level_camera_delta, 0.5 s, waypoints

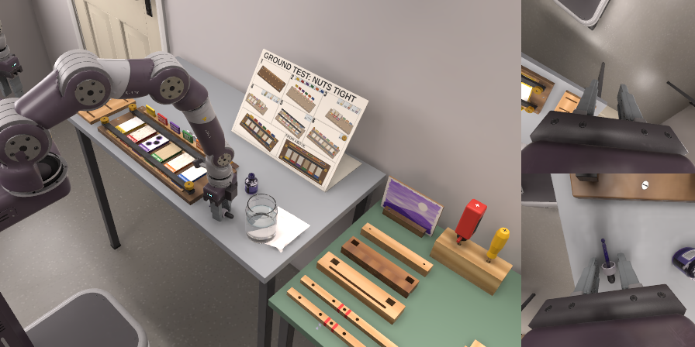R -90 993 920, 0 100 1, 53 0 85, 36. L -757 826 1256, 0 100 0, -95 0 31, 37. Base. Camera 1828, 1 68 74, 100 -2 0

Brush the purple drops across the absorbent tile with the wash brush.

R494474499500500500499 L500500500 B500500500
